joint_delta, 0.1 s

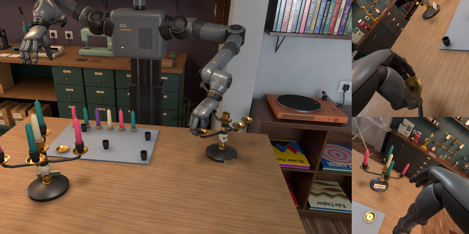R joints 47 118 -45 139 74 -41 66, 522 -299 1254, 15 13 -98, 99 -8 14, 96, tips 17 -13 122, 29 106 123, 6 107 125, -18 107 121. L joints 36 85 -54 103 94 -34 -14, 577 357 1015, 2 -1 -100, -81 58 -2, 44, tips 16 -10 124, 26 -70 125, 6 -71 125, -13 -42 57. Torso joints 794. Camera 1569 350 1557, -89 -8 -44, -11 99 3

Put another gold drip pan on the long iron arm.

R500499500500499499500500 L500498500498500500498501t500501500i500499500m500499500r500501501
